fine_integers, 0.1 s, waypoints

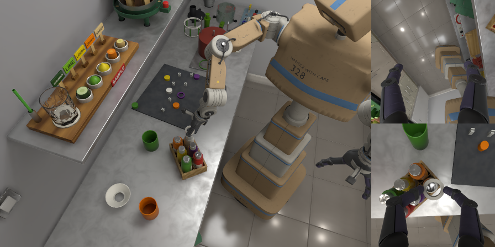R 495 -318 186, 11 -32 -94, -94 -35 0, 39, tips 0 -27 145, 0 29 146. L 455 281 488, 0 0 -100, 0 -100 0, 126, tips 0 75 146, 0 -74 147. Base. Camera 1007 155 1260, -40 -39 -83, -69 73 -1
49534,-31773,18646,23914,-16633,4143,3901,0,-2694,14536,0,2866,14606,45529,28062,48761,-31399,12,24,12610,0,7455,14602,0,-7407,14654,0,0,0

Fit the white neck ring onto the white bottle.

50245,-31458,17999,23986,-16556,4243,2500,0,-218,13639,0,-758,13199,45521,28016,48769,-31406,7,11,12610,0,7455,14602,0,-7407,14654,2,5,1
